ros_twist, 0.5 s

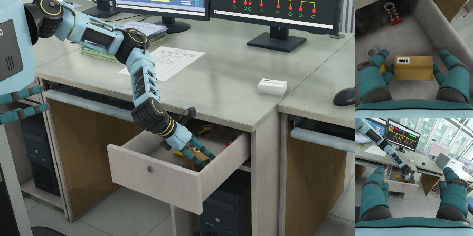R 388 -106 399, 18 98 -7, 92 -14 36, 112, tips 19 -66 131, 19 66 131, -19 66 131, -19 -66 131. L 499 351 58, 32 56 -77, 87 -50 0, 98, tips 19 57 131, 19 -57 131, -19 -46 133, -19 45 133. Camera 1237 -691 841, -54 70 -46, 81 58 -7

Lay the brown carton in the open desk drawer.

right_twist: {linear: {x: 0.000, y: 0.000, z: 0.000}, angular: {x: 0.00, y: 0.00, z: 0.00}}
right_gripper: {position: 0.112}
right_thumb: {thumb_x: 0.000, thumb_y: 0.000, thumb_z: 0.000}
right_index: {index_x: 0.000, index_y: 0.000, index_z: 0.000}
right_middle: {middle_x: 0.000, middle_y: 0.000, middle_z: 0.000}
right_ring: {ring_x: 0.000, ring_y: 0.000, ring_z: 0.000}
left_twist: {linear: {x: 0.001, y: -0.002, z: -0.039}, angular: {x: 0.00, y: 0.00, z: 0.00}}
left_gripper: {position: 0.098}
left_thumb: {thumb_x: 0.000, thumb_y: 0.000, thumb_z: 0.000}
left_index: {index_x: 0.000, index_y: 0.000, index_z: 0.000}
left_middle: {middle_x: 0.000, middle_y: 0.000, middle_z: 0.000}
left_ring: {ring_x: 0.000, ring_y: 0.000, ring_z: 0.000}
